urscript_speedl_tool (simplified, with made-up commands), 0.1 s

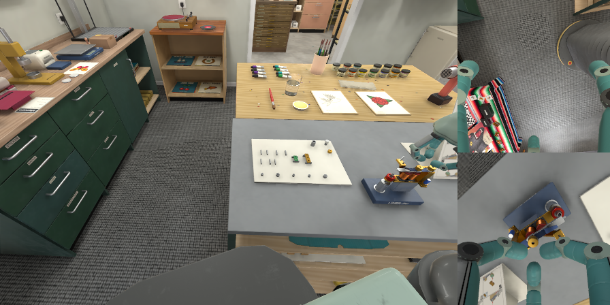R 553 402 367, -1 100 0, -37 -1 93, 18, tips 0 -17 133, 15 8 133, -15 9 133. L -519 167 78, 0 100 0, 95 0 31, 142, tips 0 82 147, 71 -41 147, -71 -41 147. Base. Head -18 45. Camera 565, 0 71 71, 100 0 0

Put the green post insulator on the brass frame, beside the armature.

right: speedl(in_tool([0.000, 0.000, 0.000, 0.00, 0.00, 0.00]), a=5)
right: rq_move(223)
right: set_thumb([0.000, 0.000, 0.000])
right: set_index([0.000, 0.000, 0.000])
right: set_middle([0.000, 0.000, 0.000])
left: speedl(in_tool([0.000, 0.000, 0.000, 0.00, 0.00, 0.00]), a=5)
left: rq_move(0)
left: set_thumb([0.000, 0.000, 0.000])
left: set_index([0.000, 0.000, 0.000])
left: set_middle([0.000, 0.000, 0.000])
set_base([0.000, 0.000, 0.00])
set_head([0.00, 0.00])
